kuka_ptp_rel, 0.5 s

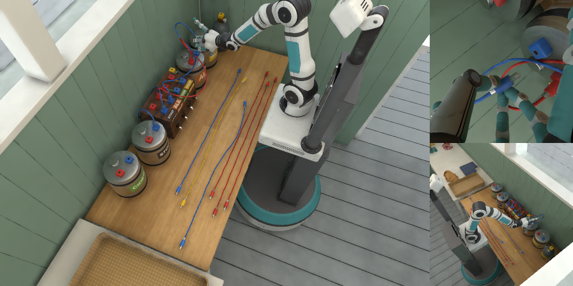R joints 23 15 130 -19 -31 -79, 647 -202 292, 89 -19 -41, 21 98 -2, 11, tips 0 -14 145, 112 -36 129, 6 11 145, -5 12 145, -101 -33 139. Torso joints 667. Base. Camera 66 958 1395, 20 -47 -86, -92 -38 0

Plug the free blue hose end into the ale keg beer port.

PTP_REL {A1 2.21, A2 8.96, A3 1.04, A4 -1.20, A5 -20.06, A6 -3.03}
GRIP(19.8)
